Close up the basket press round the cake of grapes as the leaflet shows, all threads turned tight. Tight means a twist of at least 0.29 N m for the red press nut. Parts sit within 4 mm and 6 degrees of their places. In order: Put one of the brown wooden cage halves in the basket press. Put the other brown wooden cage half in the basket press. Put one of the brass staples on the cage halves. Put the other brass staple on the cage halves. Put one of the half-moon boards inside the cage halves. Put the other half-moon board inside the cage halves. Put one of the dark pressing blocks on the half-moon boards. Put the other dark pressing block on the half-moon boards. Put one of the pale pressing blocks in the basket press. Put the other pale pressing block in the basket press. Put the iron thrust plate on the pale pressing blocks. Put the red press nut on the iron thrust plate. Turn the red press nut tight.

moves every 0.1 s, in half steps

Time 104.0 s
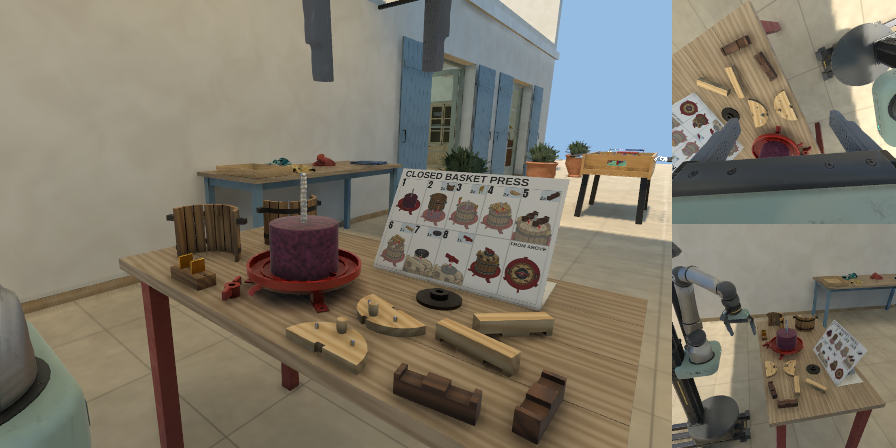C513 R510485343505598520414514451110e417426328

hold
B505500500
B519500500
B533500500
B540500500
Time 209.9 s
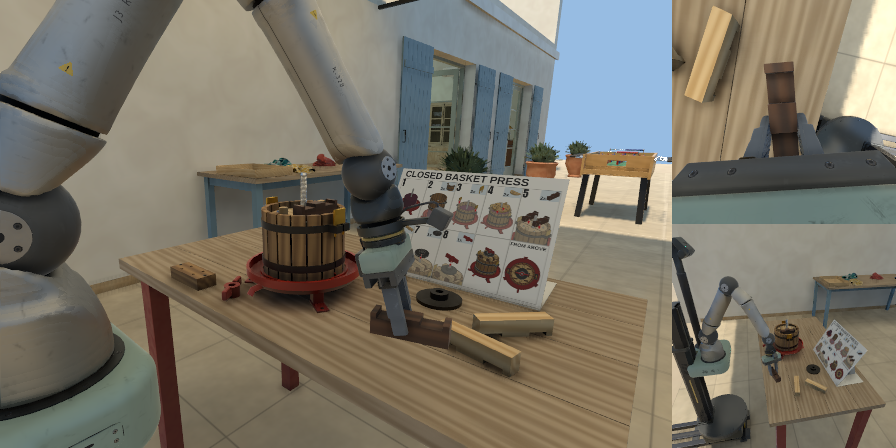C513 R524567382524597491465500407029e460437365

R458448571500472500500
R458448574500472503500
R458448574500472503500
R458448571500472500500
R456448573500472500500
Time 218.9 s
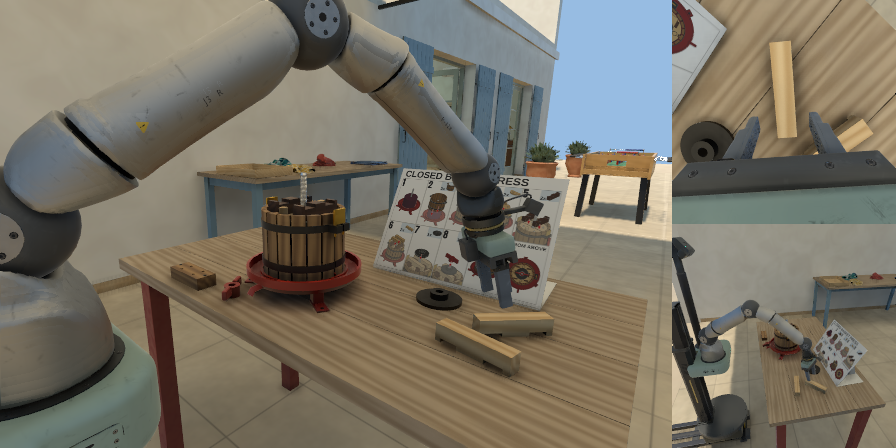C513 R574572413526597502508500400060e490467375

R516546499e524534499
R514544500
R511540500501500501500
R508532500
R507524499
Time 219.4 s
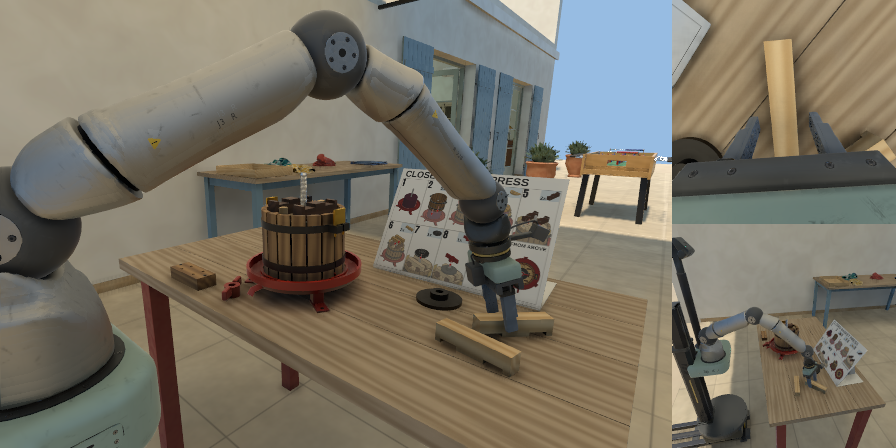C513 R577582413525597502508500400060e496475376

R503512500
hold
hold
R499500501500500500460
R500500500500500500460
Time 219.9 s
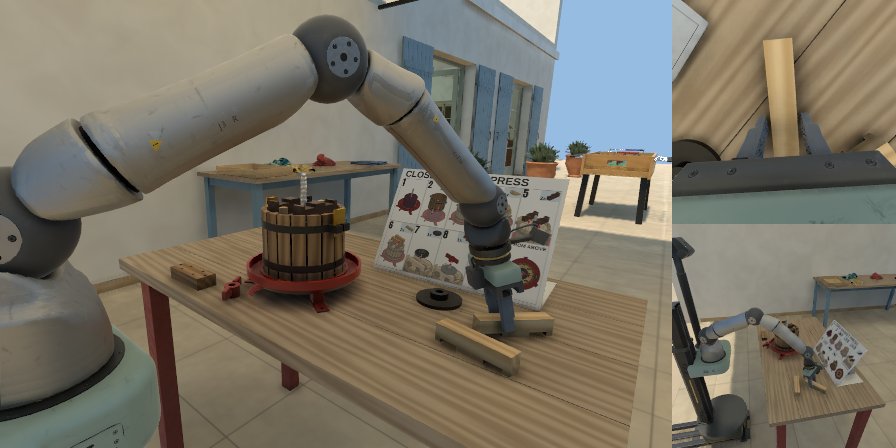C513 R577584413525597502508500400029e497476376

R500500500500500500460
hold
R500498500
R500484500
R500468500
R500462500
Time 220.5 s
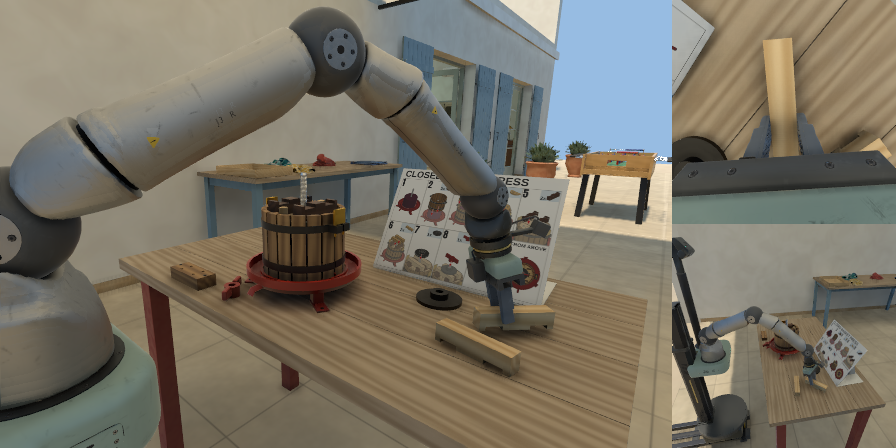C513 R577579413525597502508500400029e496474375

R500464500
R500478500
hold
hold
R484488507499490499500
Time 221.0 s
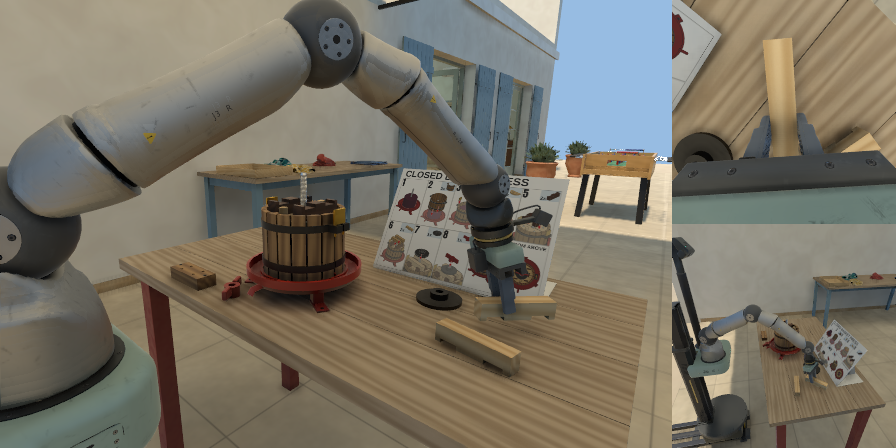C513 R577576413525597502508500400029e494472375

R466472514499478499500
R449458519500468500500
R439452523501460501500
R434448527500456500500
R433446528500456500500
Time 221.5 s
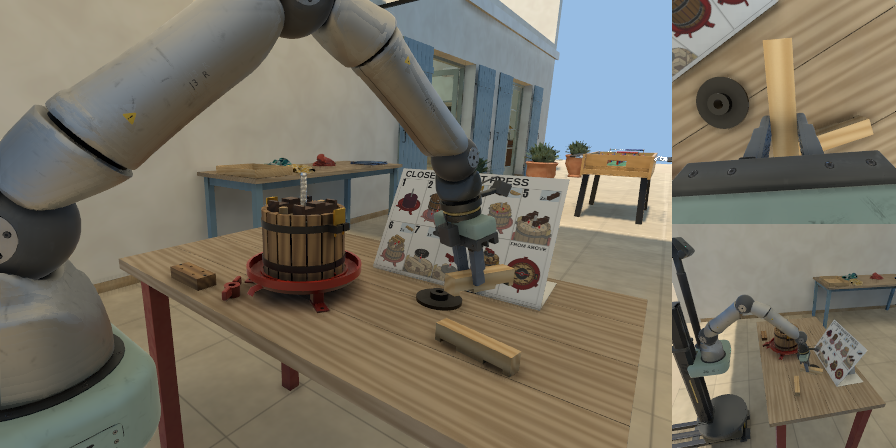C513 R561563420524597511543500410029e486459369

R433446528499456501500
R434446527499454501500
R433446528501454501500
R434446527501456501500
R436446528500456500500
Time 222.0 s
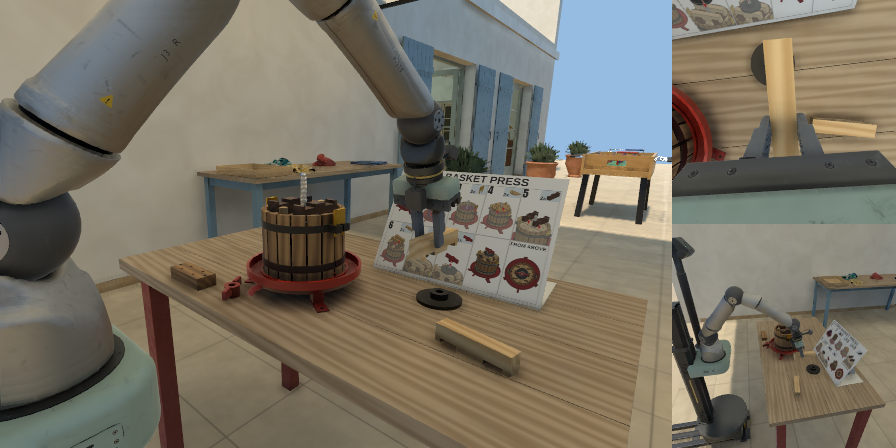C513 R542548428516597520578500437029e477447361

R434446530500456500500
R436446528500456500500
R436446528499454501500e481482477
R434448530500454503500
R434448530501456501500
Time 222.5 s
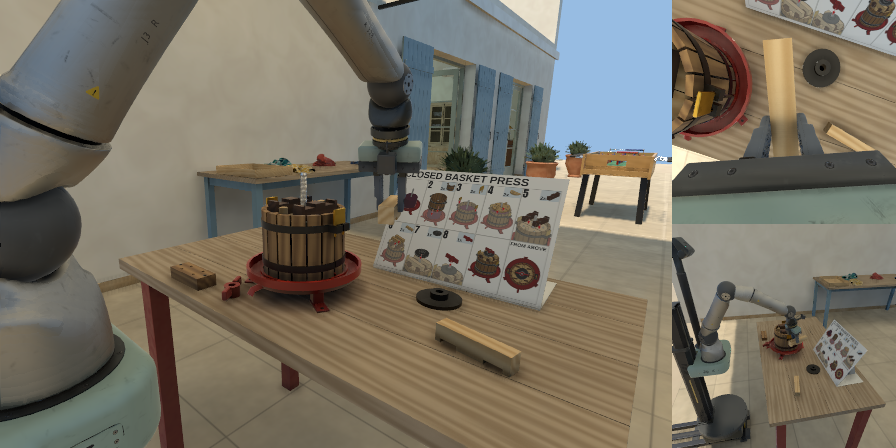C513 R524533436506597525597500476029e470441356

R436446531500456500500
R436446531500456500500
R436448531501456501500
R436446531500454500500
R437446533500454500500
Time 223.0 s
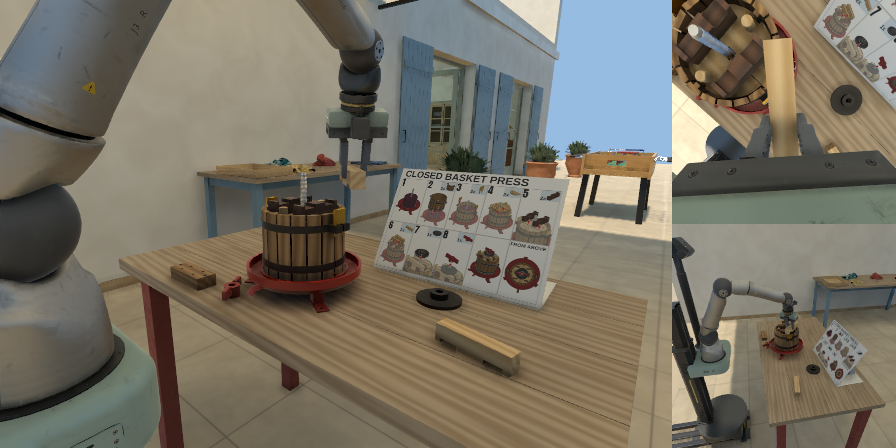C513 R506518445495597525598500520029e465438354

R436452534500456500500
R433462534500454500500
R430474537500452503500
R430486537500452503500
R430500537500452500500e521514522
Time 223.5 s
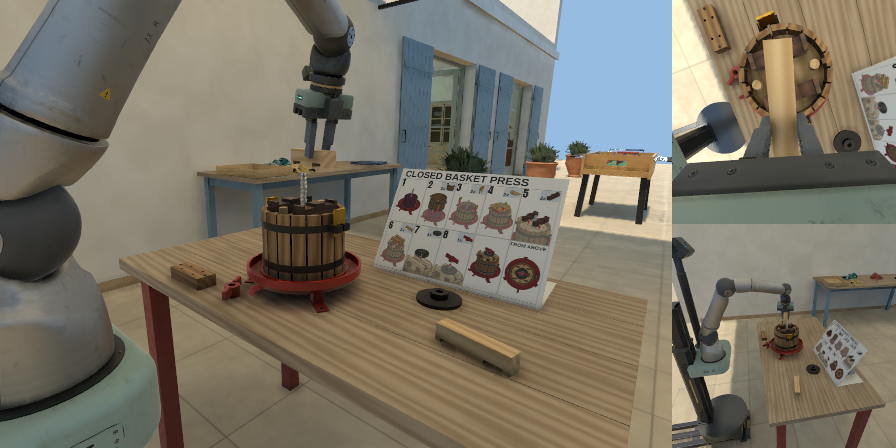C513 R487510454484597520579500561029e465438358

R440520533501458499500
R456542523501470501500
R474558514501482501500
R491566505500494500500
R499560501
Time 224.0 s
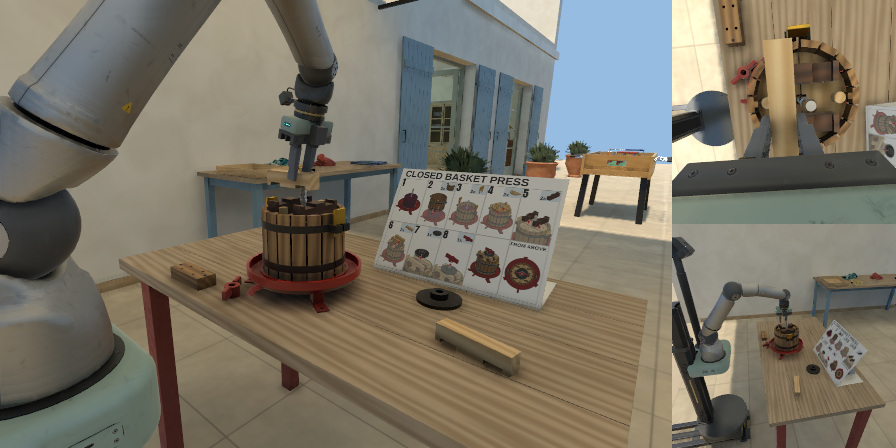C513 R478524459480597516565500576029e471443364

R500542500
R501520499
hold
R500500500
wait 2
R499502499500498500500
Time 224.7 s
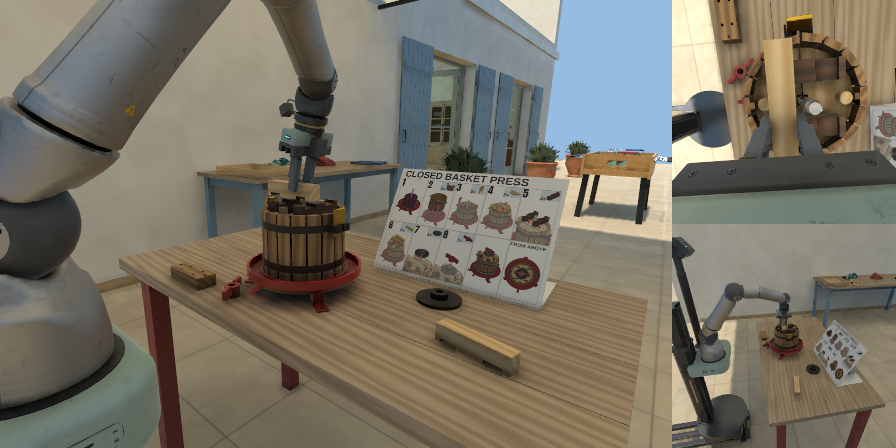C513 R478528459480597517565500576029e472444365

R497506497
R499508499500498500500
R500508500
R500508500
R500508500
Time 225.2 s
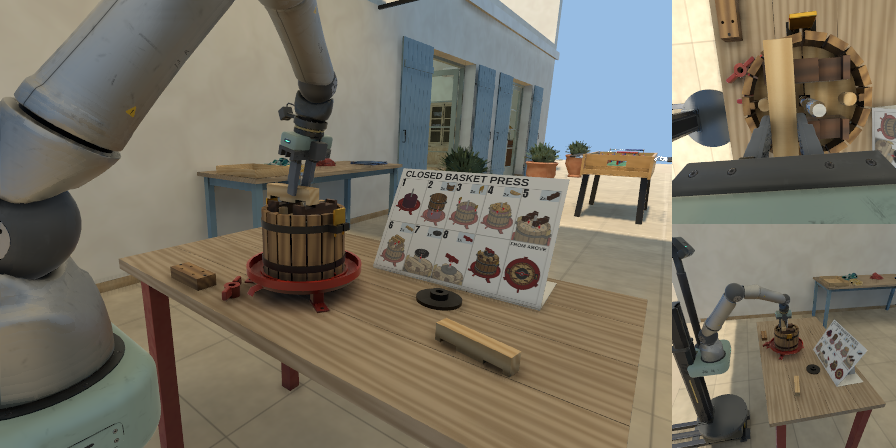C513 R478531459480597516564500577029e473445365

R500508500
R500508500
R499506499
hold
hold
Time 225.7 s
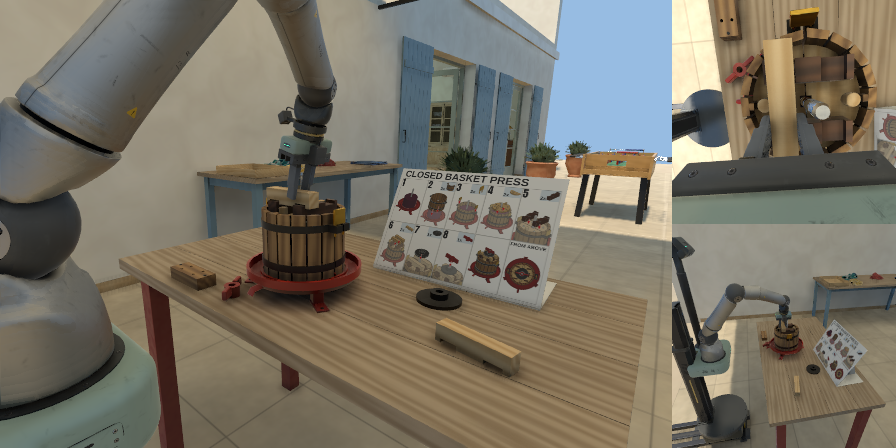C513 R478532459480597516564500577029e473445365

R501500499
R501502499
hold
R501500501
R503500503
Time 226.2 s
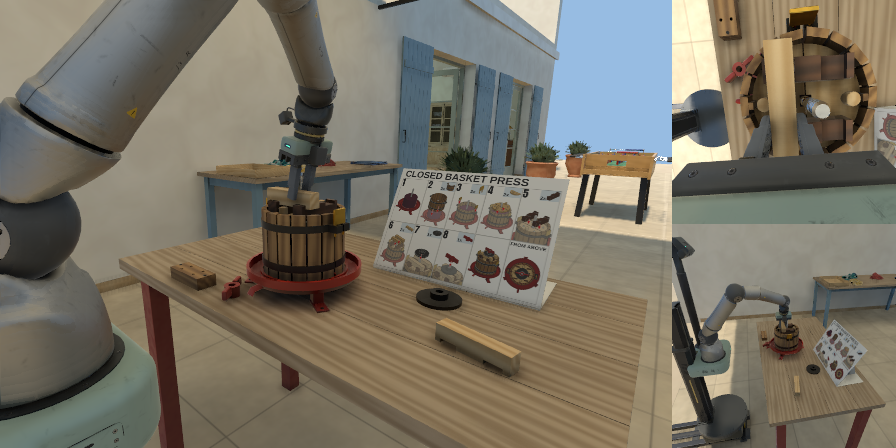C513 R478533459480597516564500577029e473446365

R501504501
R499506499
R499506499
R500506500
hold
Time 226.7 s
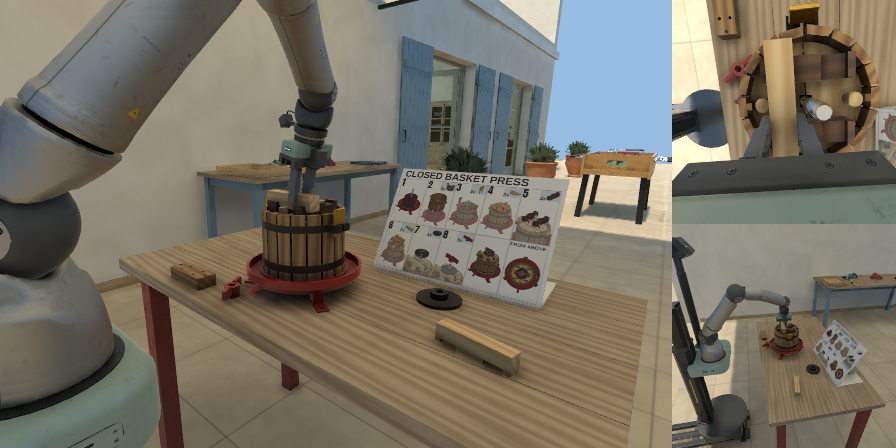C513 R478534459480597516564500577029e474446366

hold
hold
R500498500500500500510
R500498500500500500509
hold
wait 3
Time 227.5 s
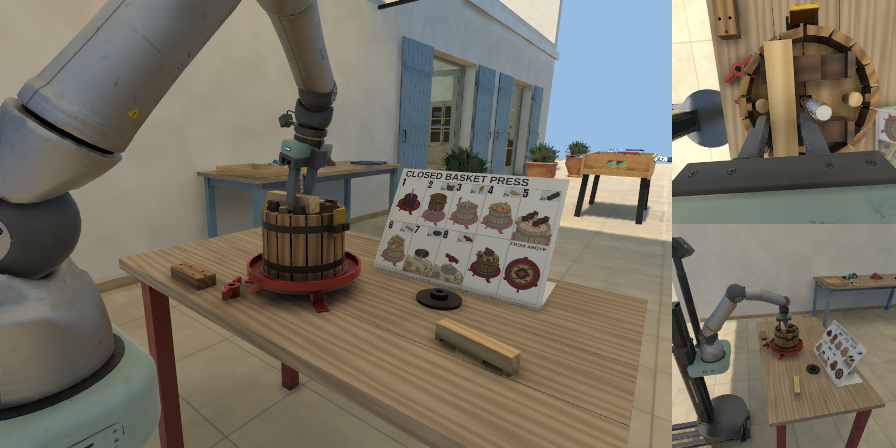C513 R478534459480597516564500577038e474446366

R500476500
R500450500
R503434494
R512432489499500499500
R534458472496502496500
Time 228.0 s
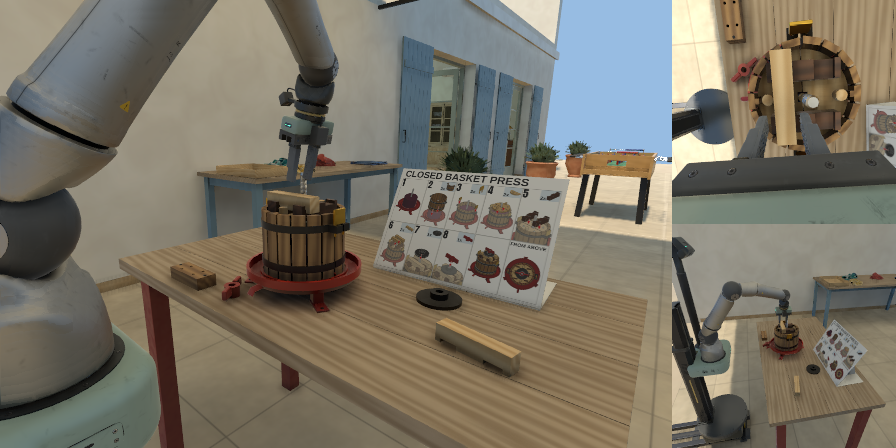C513 R479521457481597516564500577038e470442363

R556492457493504496500
R573524443492506494500
R580544434490506493500e520508475
R582552432490506493500e524512476
R585554432492506491500e523512481
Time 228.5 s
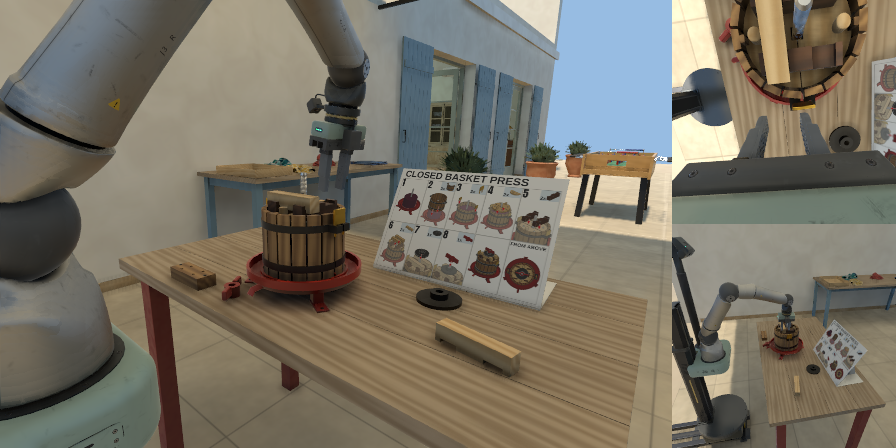C513 R499527442487599509568502573038e473443356

R583554434490504490500e523514483
R583552434490504490500
R583552434492506491500
R582550432492506491500
R583552434490506490500
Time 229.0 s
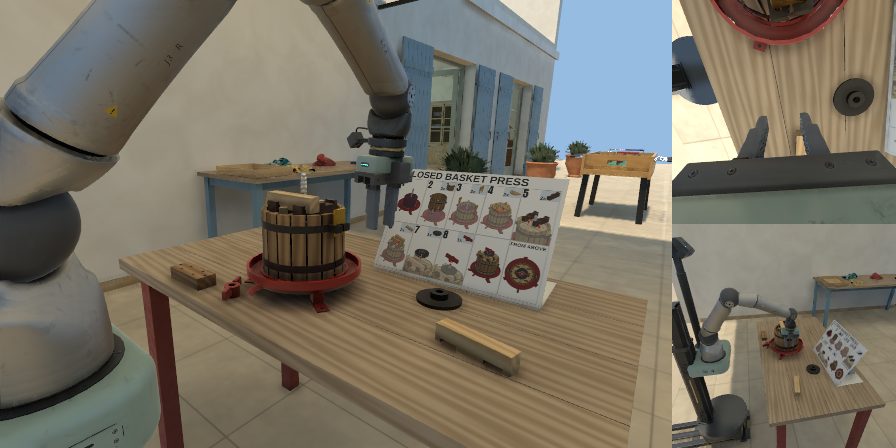C513 R522542423496600501572502570038e480448352

R583552434490506490500
R582552435490506490500
R583550434490506490500e534532487
R582550435493506490500
R579550435493506490500
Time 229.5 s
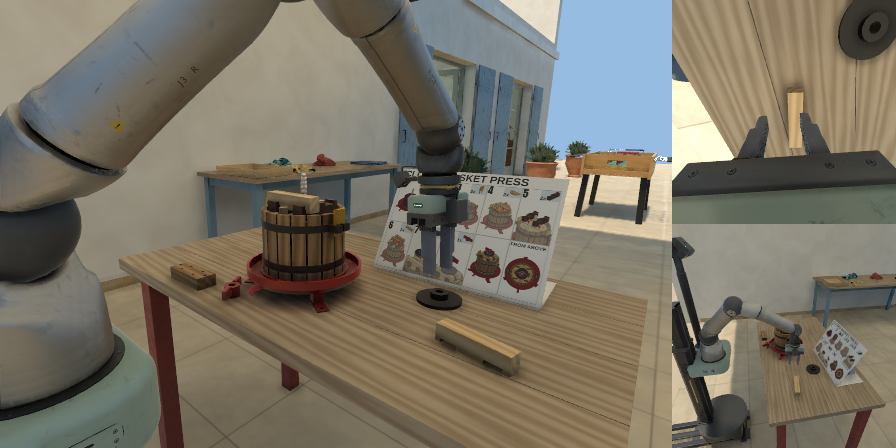C513 R546557404504600493576501565038e489456349

R568544443492504491500
R559536454493502493500
R545526465496502493500
R530518477
R516508488499502499500
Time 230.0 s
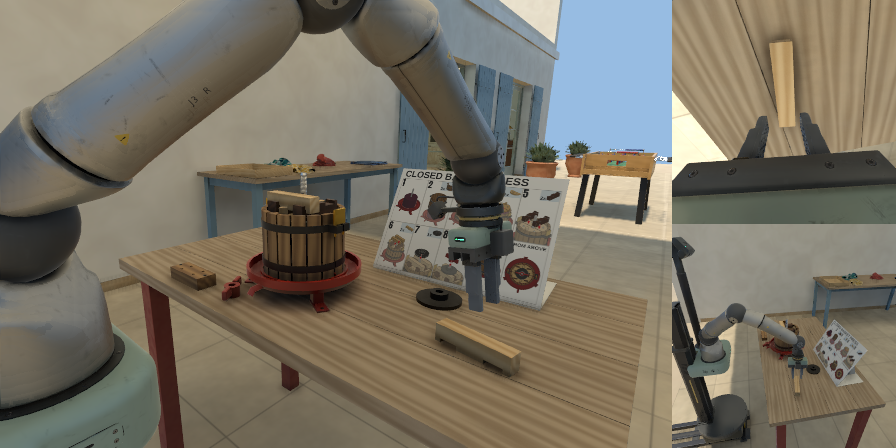C513 R560566392510599487578500563038e495463348

R504504496
hold
hold
R501516499499500499522
R504536496
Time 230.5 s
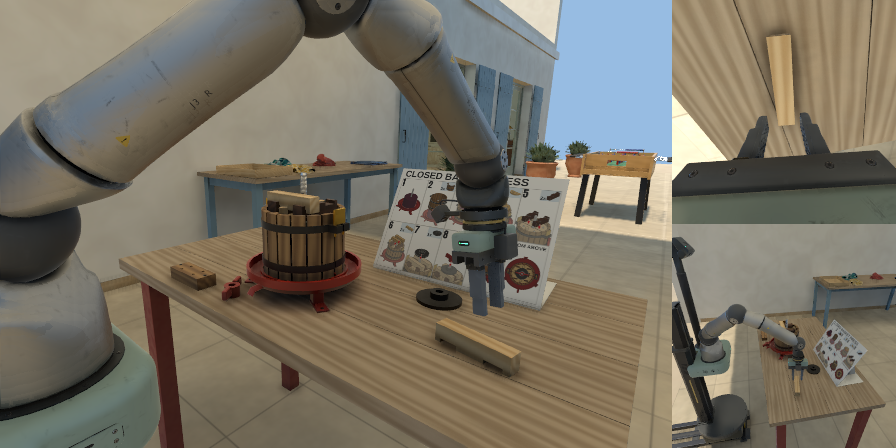C513 R561567392510599487578500563038e496464349

R506546494
R504546493501500499500
R506544494
R506542494
R504532496
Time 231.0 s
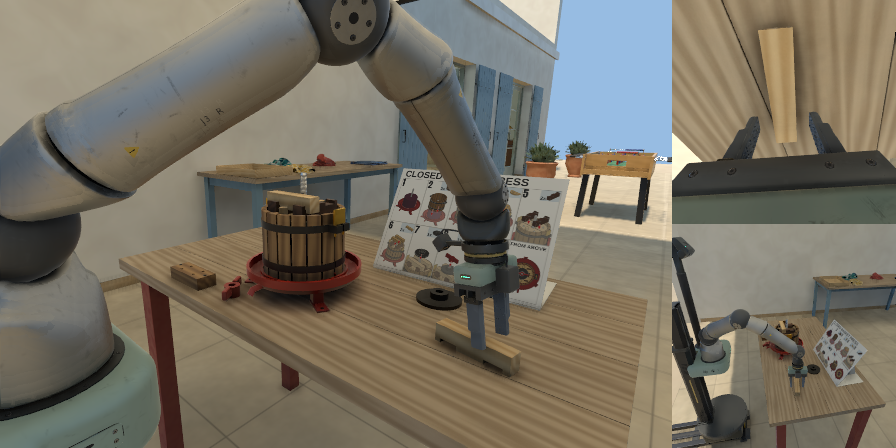C513 R562579390511599487578500563060e500470350

R501522496
R500512497
hold
R500500500
hold
R500500500500500500460
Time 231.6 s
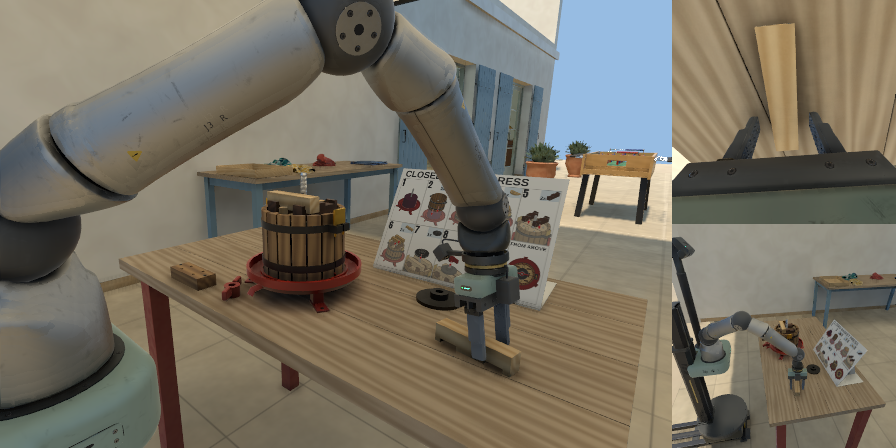C513 R563583389511599487578499563060e501472350

R500500500500500500460
R500500500500500500460
R500500500500500500471
R500498500
R500484500
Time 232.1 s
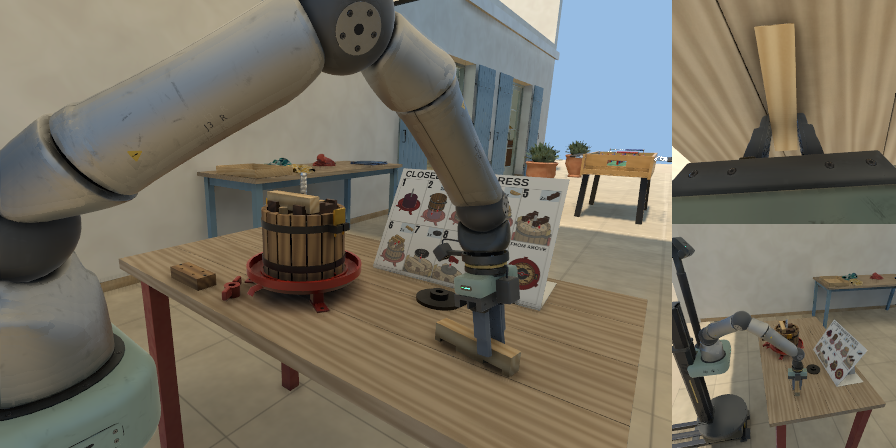C513 R563583389511599487578499563029e501472350

R500468500
R500462500
R500466500e493488490
R500478500
R500492500
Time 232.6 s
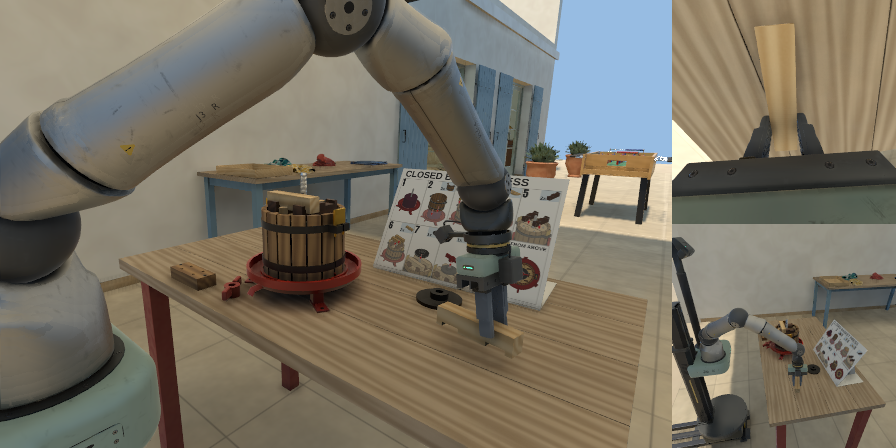C513 R563575389511598487578499562029e498468348

hold
hold
R488484514
R475466529500498500500
R460450545
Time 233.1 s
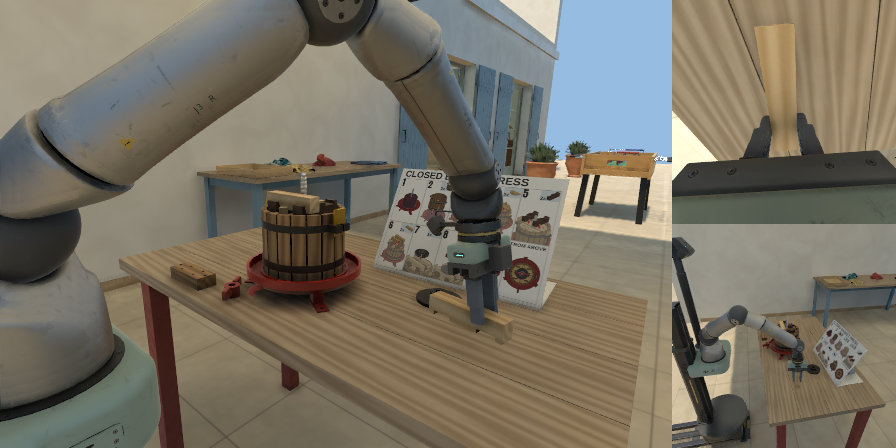C513 R560571393512598487578499563029e496465349

R452440551499496501500
R448432556
R447430560500496500500
R447432560500496500500
R447432560501496501500
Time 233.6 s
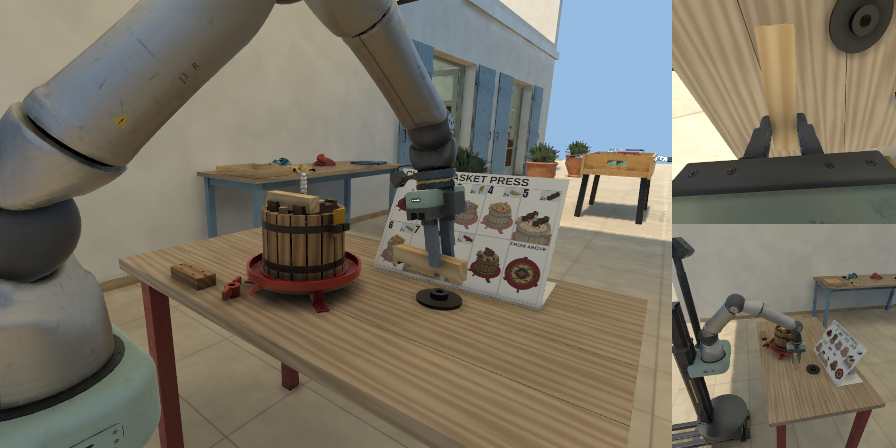C513 R544551410512598487575500566029e486454355

R448432558501496501500e470474512
R447432557500496500500
R447434557499496501500
R447432560499496501500
R447434560500496500500
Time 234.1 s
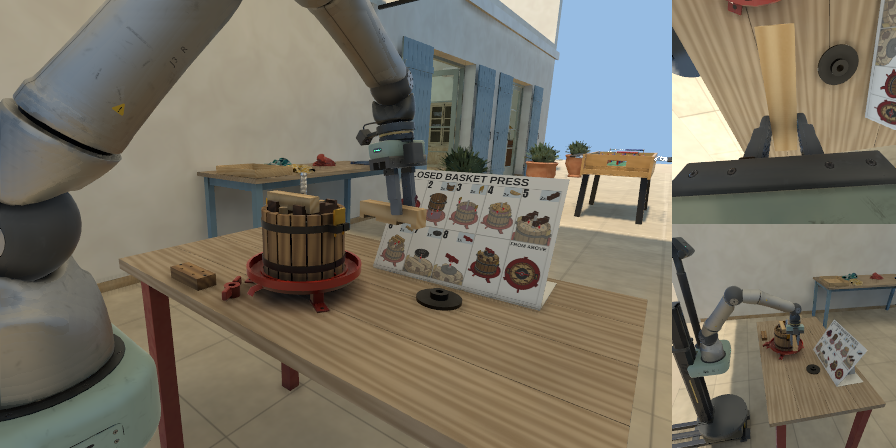C513 R529532427512598487572500569029e477447360

R445436561500496500500
R444440563500494500500
R441444565501494501500
R439446567501496501500
R441450568500496500500
